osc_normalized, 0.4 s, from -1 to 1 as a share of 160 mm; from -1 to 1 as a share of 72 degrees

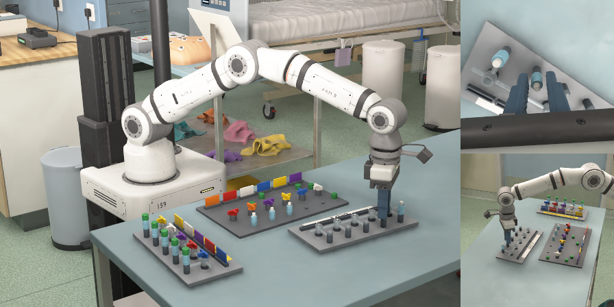R 747 184 914, 1 0 -100, 48 -88 0, 22. Base. Camera 1713 -1031 1604, -74 59 -34, 63 77 -3

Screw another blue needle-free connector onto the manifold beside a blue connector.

[-0.001, 0.001, 0.002, 0.000, 0.001, -0.007, 1.00, 0.000, 0.000, 0.000]
